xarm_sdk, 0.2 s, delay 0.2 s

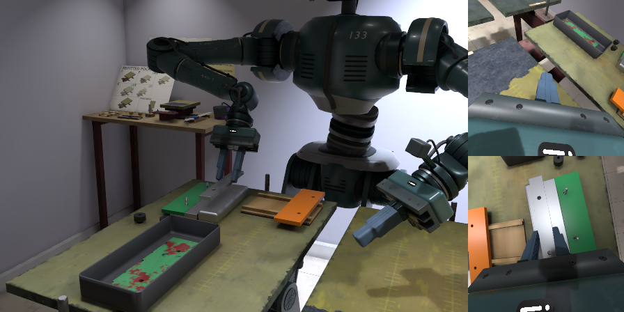R 404 -138 942, 53 11 -84, 19 -98 0, 27. L 615 252 972, 59 -57 -57, -69 -72 0, 0. Base. Camera 1254 423 1271, -81 -52 -26, -54 84 1
right.set_servo_cartesian([404.0, -138.2, 941.7, -179.8, -32.8, 10.8])
right.set_gripper_position(209)
left.set_servo_cartesian([615.3, 252.0, 972.2, 179.6, -55.6, -43.3])
left.set_gripper_position(0)
base.move(0.0, 0.0, 0.0)

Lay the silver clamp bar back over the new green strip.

right.set_servo_cartesian([426.5, -185.3, 940.4, -180.0, -32.8, 11.4])
right.set_gripper_position(0)
left.set_servo_cartesian([615.1, 252.0, 972.3, 179.6, -55.6, -43.3])
base.move(0.1, 0.0, 0.0)
